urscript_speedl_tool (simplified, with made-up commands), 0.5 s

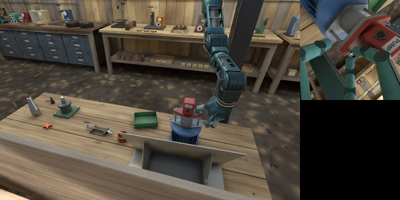R 235 484 604, -29 72 64, -29 -70 65, 34, tips 0 -46 152, 12 7 153, -13 7 153. Base. Camera 692, -1 56 83, 100 1 0

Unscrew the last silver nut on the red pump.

speedl(in_tool([-0.012, 0.002, 0.005, 0.01, 0.94, -0.98]), a=5)
rq_move(223)
set_thumb([0.000, 0.000, 0.000])
set_index([-0.005, -0.002, -0.002])
set_middle([0.007, -0.005, -0.005])
set_base([0.000, 0.000, 0.000])
